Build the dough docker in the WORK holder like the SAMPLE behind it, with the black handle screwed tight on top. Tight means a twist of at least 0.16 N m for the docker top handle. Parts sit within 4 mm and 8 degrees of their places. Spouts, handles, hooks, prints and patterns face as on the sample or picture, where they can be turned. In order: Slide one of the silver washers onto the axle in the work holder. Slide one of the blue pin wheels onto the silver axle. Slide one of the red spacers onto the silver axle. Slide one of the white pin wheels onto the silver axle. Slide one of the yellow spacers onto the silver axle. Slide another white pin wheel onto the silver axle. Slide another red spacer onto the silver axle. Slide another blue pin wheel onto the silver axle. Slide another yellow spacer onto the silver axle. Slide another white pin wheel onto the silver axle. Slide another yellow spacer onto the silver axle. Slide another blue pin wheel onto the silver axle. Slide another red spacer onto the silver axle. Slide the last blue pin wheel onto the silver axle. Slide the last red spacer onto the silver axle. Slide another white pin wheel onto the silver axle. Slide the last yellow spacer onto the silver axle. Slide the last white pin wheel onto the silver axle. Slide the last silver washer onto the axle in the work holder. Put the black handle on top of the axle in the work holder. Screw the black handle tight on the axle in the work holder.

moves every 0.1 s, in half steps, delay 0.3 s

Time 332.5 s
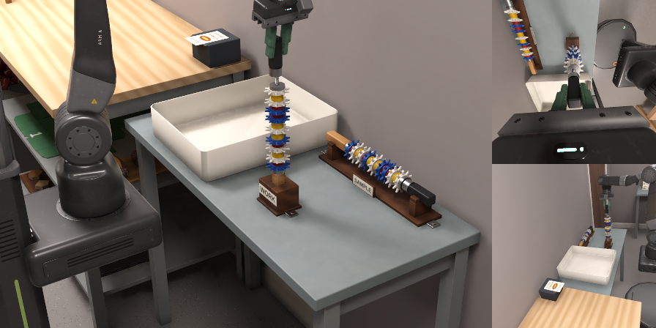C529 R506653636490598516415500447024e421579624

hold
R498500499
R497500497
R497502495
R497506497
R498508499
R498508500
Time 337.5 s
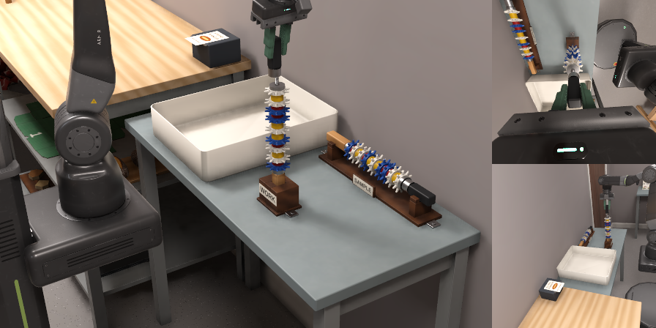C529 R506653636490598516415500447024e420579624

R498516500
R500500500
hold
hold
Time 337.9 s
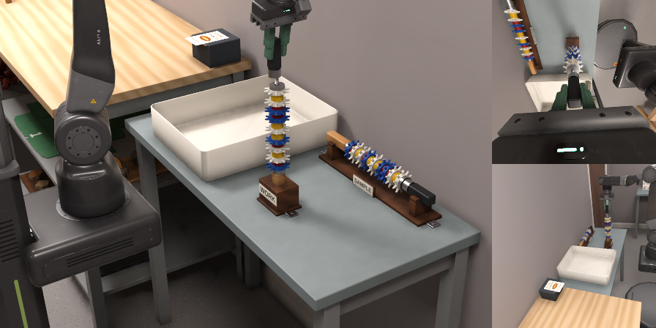C529 R506654636491598517415501447024e420579624

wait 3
R498496500
R498492500
R498492500
hold
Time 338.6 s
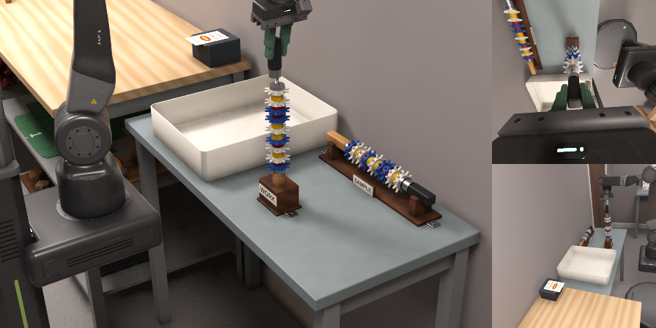C529 R506654636490598516415500447024e420579624

hold
R498498500
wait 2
R500500498
R503500495
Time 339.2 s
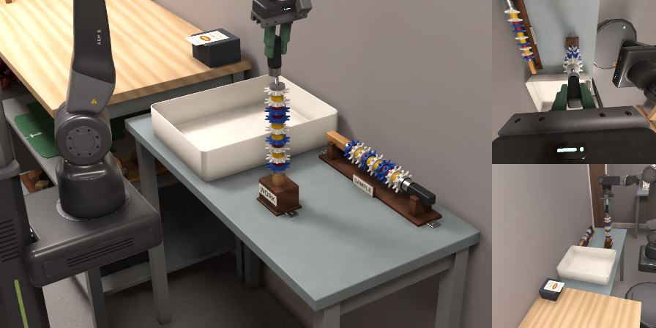C529 R506653636490598516415500447024e420579624

R503504495
R501506498
R498508500
R498508500
R498512500
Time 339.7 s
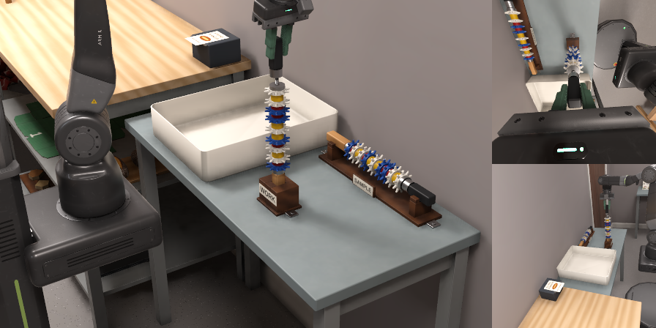C529 R507654635490598516415500447024e421579624

R498516500
R500500500
hold
hold
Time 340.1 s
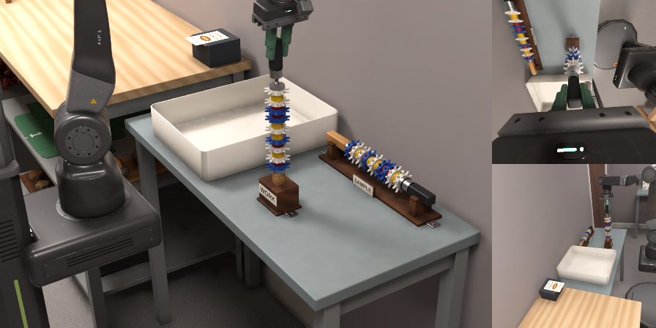C529 R506654635491598517415501447024e421579624

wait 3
R496496501
R496492501
R498492500
hold
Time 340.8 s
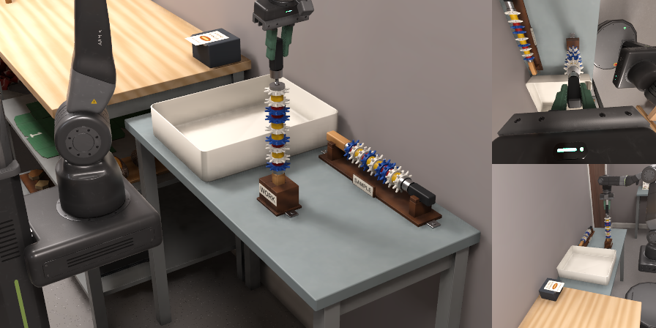C529 R507654635490598516415500447024e421579624

hold
hold
hold
R499500502
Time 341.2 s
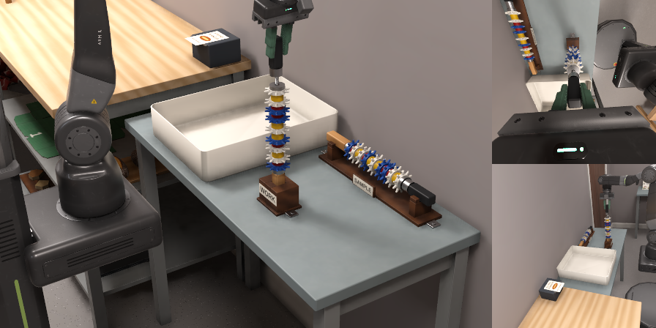C529 R507653635490598516415500447024e421579624

R497500505
R497502505
R499506502
R498508500
R498508500
R498512500
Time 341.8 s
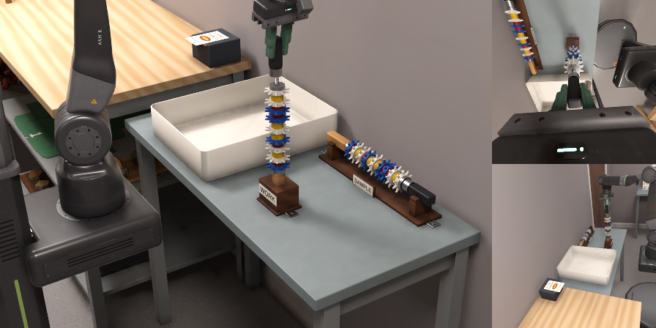C529 R507654636490598516415500447024e421579624

R498516500
R500500500
hold
hold
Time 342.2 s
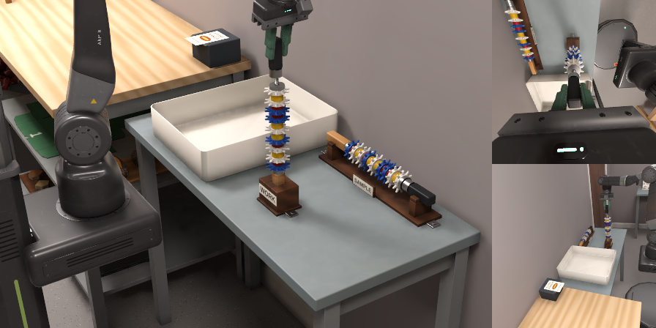C529 R506654636490598517415500447024e421579624

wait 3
R498496500
R498494500
R500494498
R500496494
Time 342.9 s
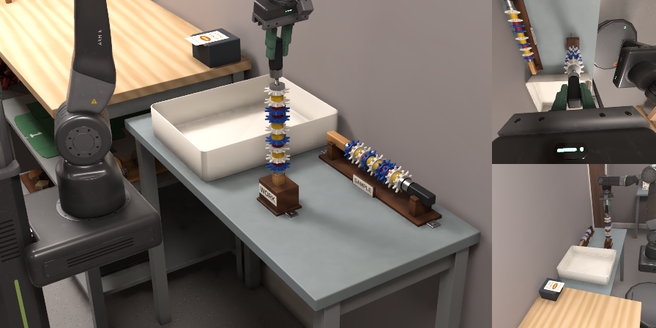C529 R507653636490598516415500447024e421579624

R500496494
hold
hold
hold
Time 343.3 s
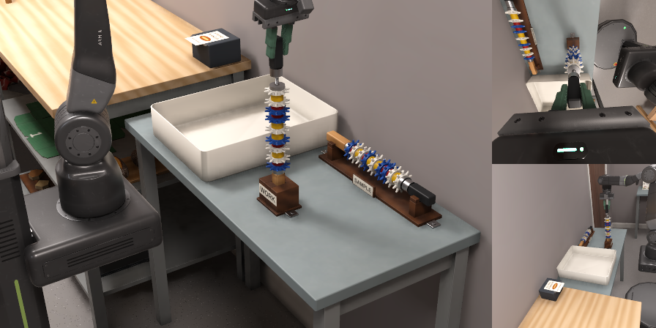C529 R507653635490598516415500447024e421579624

R500500500
R500502498499502502500
R498504499
R498506500500500500500
R498508500
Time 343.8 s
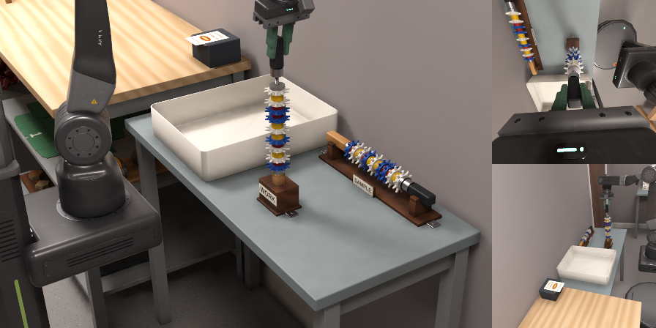C529 R507653635489598516415499448024e422579624

R498508499
R498508499
R498508500
R498508500
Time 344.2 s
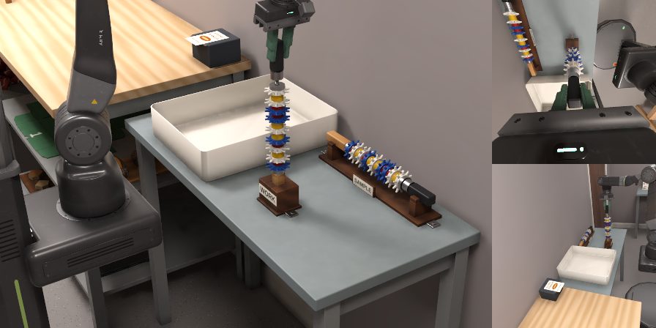C529 R507655635489598516415499448024e422579624

R498506500
hold
hold
R498498500
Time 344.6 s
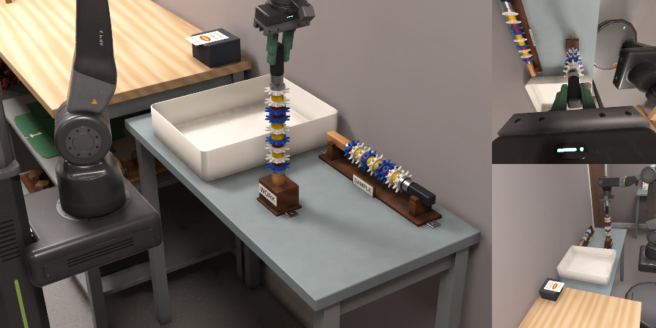C529 R507656635490598516415500448024e422579624

hold
hold
hold
R498500500500500500516
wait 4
R498500500495500497500
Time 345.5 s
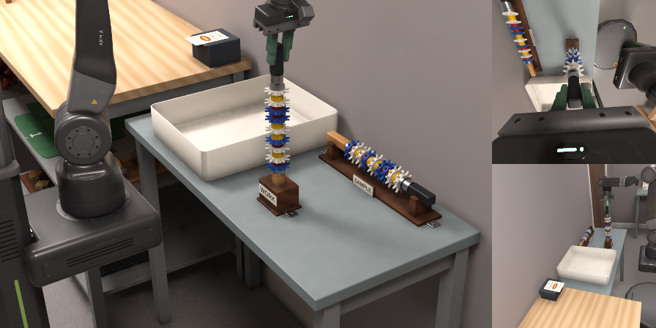C529 R507656635490598516415500448040e422579624

R498500500488500493500
R497498503483500490500
R495498503483500488500
R497498503485500489500
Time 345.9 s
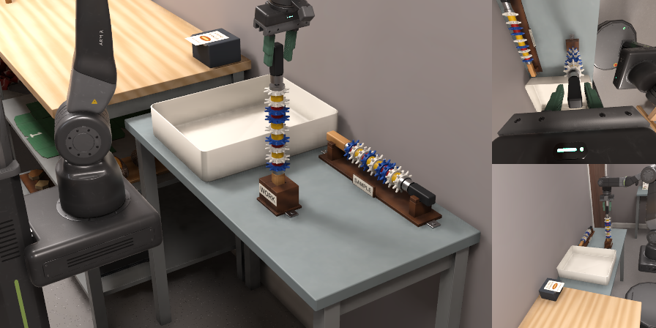C529 R507657635491599513415499448040e421579624

R498498500490500494500
R498500500495500497500
R498500500498500499500
hold
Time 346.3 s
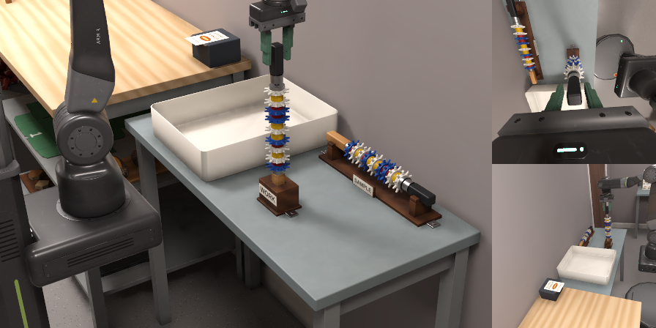C529 R507656635498600502415499448040e417578624

hold
R498498500500500500474
hold
hold
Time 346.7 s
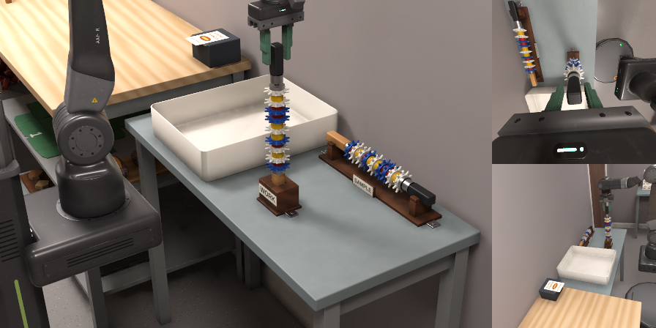C529 R506656635499600500415499448040e417578624

R500500500
hold
hold
hold
hold
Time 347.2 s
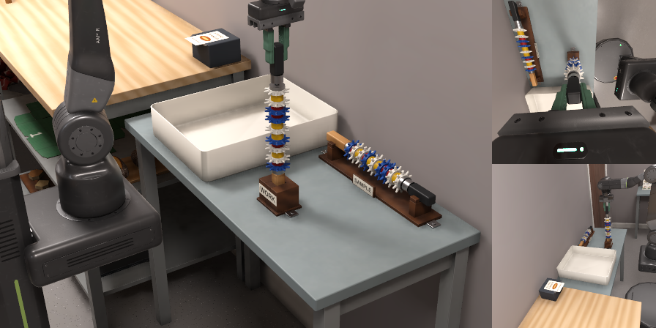C529 R506656635499600500415499448024e417578625

hold
hold
R498502500
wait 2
R500502500500502500500
R500502500500532500500
R500502500500570498500
R498502500500590498500
R498502500498594500500
R500502500498596500500
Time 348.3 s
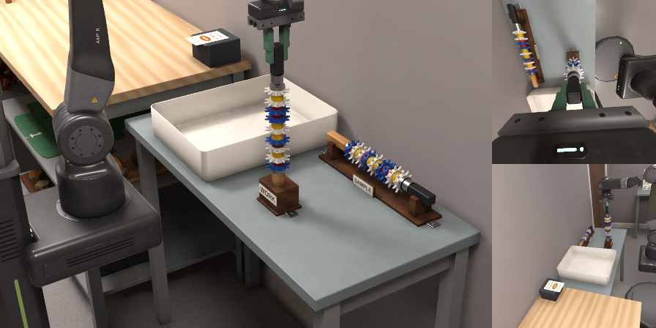C529 R507656635499600500407499463024e417578625

R500502498498596500500
R498502499498596500500
R498502499498596500500
R498502499498596500500
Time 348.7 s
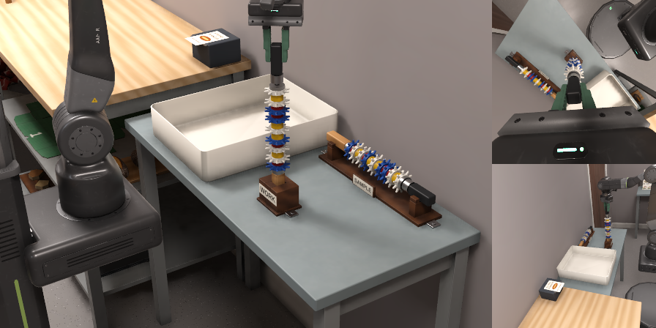C529 R507656635499600500406499533024e417578625

R498504499498596500500
R498502500498596500500
R498502500498594500500
R498502499498594500500
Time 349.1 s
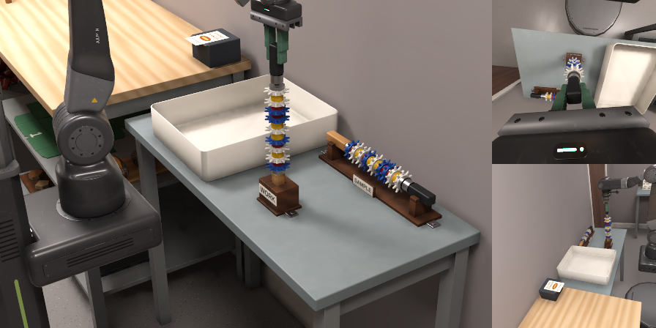C529 R507656635500600500451500587024e417578624

R498502499498596500500
R498504499498596500500
R498502500499596502500
R498502500500596502500
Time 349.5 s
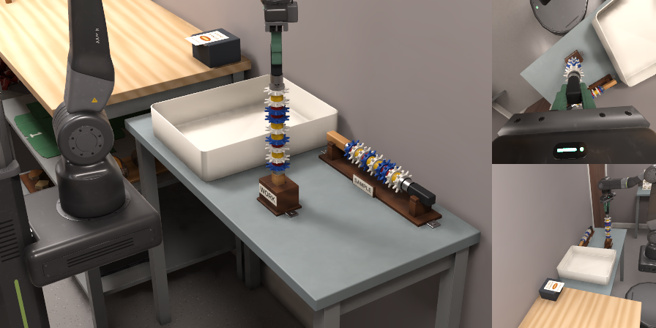C529 R507656635500600500529500596024e417578624

R498502500500594500500
R498504500500594500500
R498502500500594500500
R498502500500594500500
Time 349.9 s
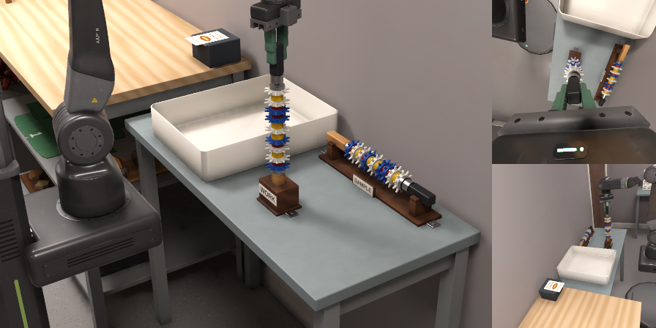C529 R507656635500600500580500560024e417578624

R498502500500596500500
R500502500500596500500
R500502500500594500500
R498502500500594500500
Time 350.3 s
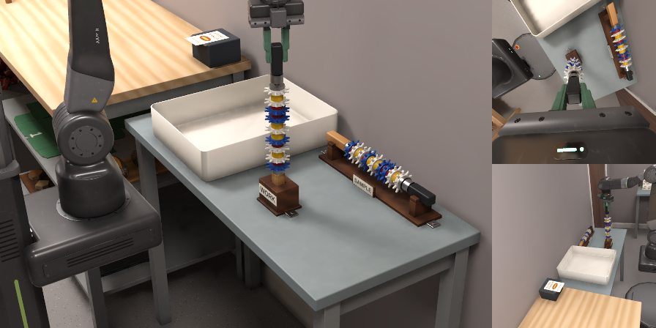C529 R507656635500600499600500493024e417578624

R498502500500596500500
R498502500500578500500
R500502500500538500500
R498502500500510500500
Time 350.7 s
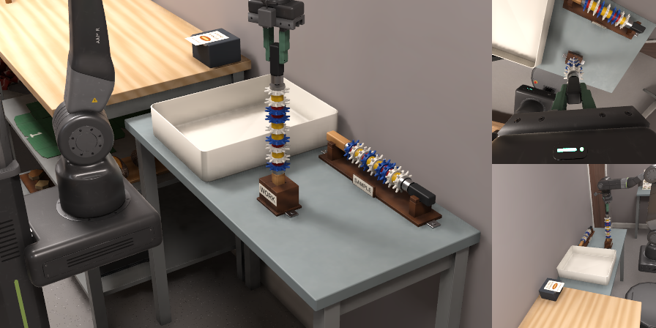C529 R507656635500600499563500423024e417578625

hold
hold
R500502498500500500516
hold
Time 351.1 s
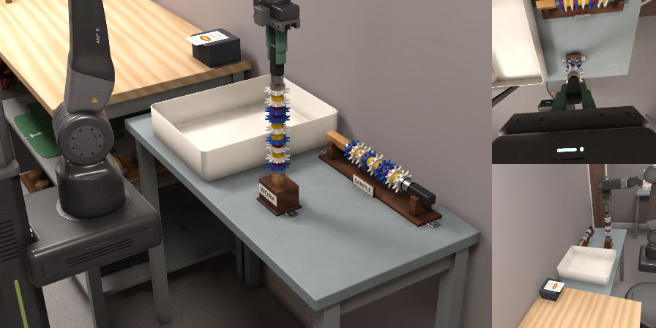C529 R507656635500600499549500413024e417578625

hold
hold
R498500500
hold
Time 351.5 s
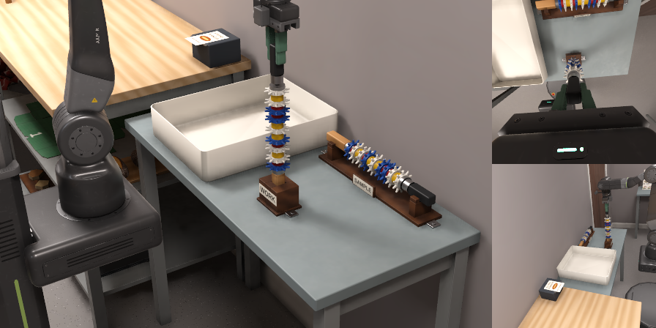C529 R507657635500600500549500413040e417578625

R498500500500492500500
R498500500500456500500
R500500500500418500500
R500498500500400500500
R498498500500398502500
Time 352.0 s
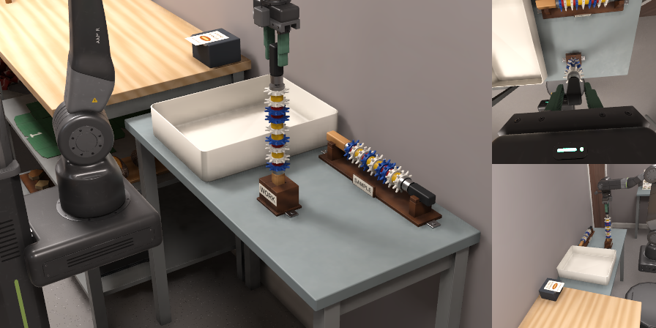C529 R507657635500600499555500416040e417578625

R498498500500398502500
R498500500502396500500
R498500499502396500500
R498500499500398500500
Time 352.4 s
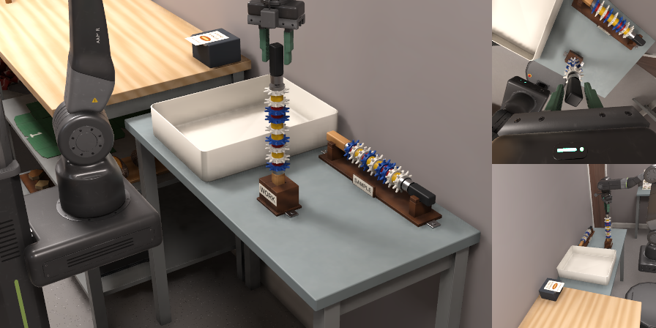C529 R507657635499600499599501485040e417578625

R500500500500398500500
R500498500500396500500
R498498500500398500500
R498500500500398502500
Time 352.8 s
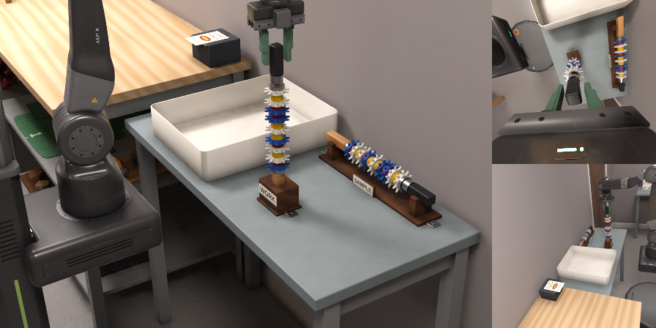C529 R507657635500600500580500560040e417578624

R498500500500396502500
R500500500500396500500
R498498500500398500500
R498498500500398500500
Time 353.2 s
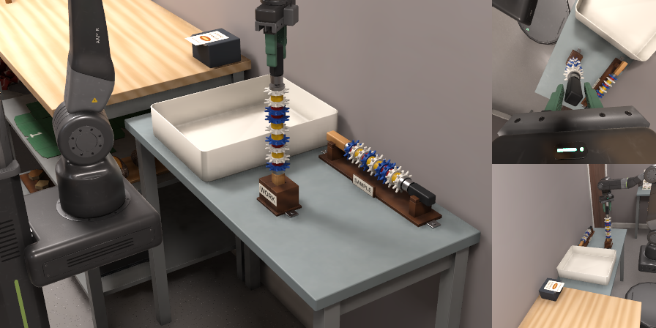C529 R507657635499600500514500599040e417578625

R498500499500398500500
R498500499500398500500
R498498500500396500500
R500498500500396500500
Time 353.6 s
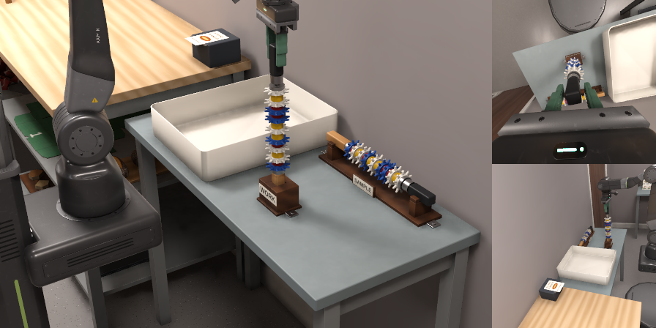C529 R507657635500600499440500580040e417578625

R500500500500398502500
R498500500500398502500
R498500500502398500500
R498498499502404500500
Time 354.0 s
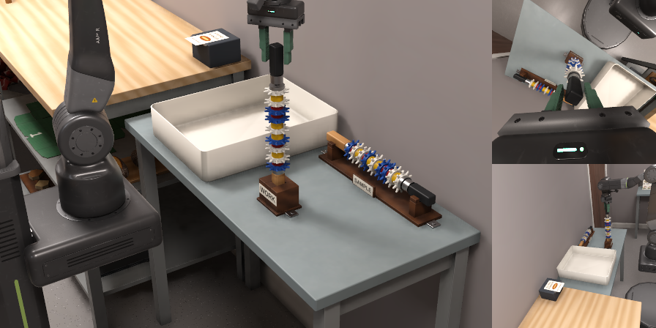C529 R507657635500600499403500524040e417578625

R498498499500440500500
hold
hold
R498500500500500500474
